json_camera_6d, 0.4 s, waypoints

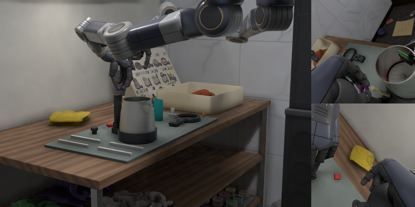R -64 -148 1784, 1 98 19, -98 -3 18, 19, tips 15 23 125, 15 71 125, 6 44 74, -10 40 66, -21 39 59. L -125 -61 1655, 1 98 19, -92 8 -37, 7, tips 15 -35 124, 21 -55 124, 3 -60 125, -12 -53 121, -27 -55 109. Base. Camera 456, -1 -98 -20
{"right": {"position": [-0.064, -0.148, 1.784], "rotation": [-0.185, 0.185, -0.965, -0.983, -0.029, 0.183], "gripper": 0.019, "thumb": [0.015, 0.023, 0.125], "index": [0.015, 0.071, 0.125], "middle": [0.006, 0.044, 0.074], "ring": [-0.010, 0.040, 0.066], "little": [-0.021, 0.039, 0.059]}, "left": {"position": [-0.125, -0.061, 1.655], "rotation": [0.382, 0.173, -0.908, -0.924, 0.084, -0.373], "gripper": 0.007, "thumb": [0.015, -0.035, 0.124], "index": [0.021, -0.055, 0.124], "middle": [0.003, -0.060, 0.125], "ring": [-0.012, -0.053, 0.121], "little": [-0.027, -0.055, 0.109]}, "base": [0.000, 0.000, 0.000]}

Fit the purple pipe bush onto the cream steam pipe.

{"right": {"position": [-0.065, -0.148, 1.784], "rotation": [-0.185, 0.185, -0.965, -0.983, -0.029, 0.182], "gripper": 0.019, "thumb": [0.015, 0.023, 0.125], "index": [0.015, 0.070, 0.125], "middle": [0.007, 0.043, 0.073], "ring": [-0.010, 0.040, 0.066], "little": [-0.021, 0.039, 0.060]}, "left": {"position": [-0.119, -0.062, 1.654], "rotation": [0.359, 0.174, -0.917, -0.933, 0.082, -0.350], "gripper": 0.000, "thumb": [0.014, -0.042, 0.122], "index": [0.021, -0.054, 0.124], "middle": [0.004, -0.054, 0.123], "ring": [-0.012, -0.053, 0.121], "little": [-0.027, -0.055, 0.109]}, "base": [0.000, 0.000, 0.000]}
